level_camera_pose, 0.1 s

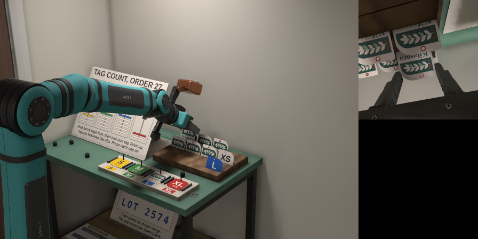R 18 703 1702, 48 63 61, -78 0 63, 60. Camera 786, -1 37 93, 100 2 0
R505676676548563561422500563060

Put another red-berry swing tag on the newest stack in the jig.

R504668674547566559422500563057
